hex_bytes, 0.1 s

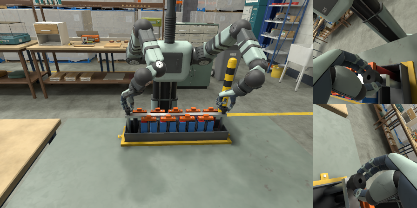R -123 410 717, -1 100 -1, -67 0 74, 22, tips 7 23 103, 22 57 105, 5 57 105, -9 36 47. L 330 412 740, -1 100 -1, 68 0 -74, 23, tips 17 -21 104, 19 -58 105, 4 -56 105, -9 -36 47. Base. Camera 572, 1 47 88, 100 -2 0

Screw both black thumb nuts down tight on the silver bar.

800800800800800800EA47E17D981A80581C80D801812804800800800800800800800800800E5180E82D81A8047F18058087E980F800800800800800800
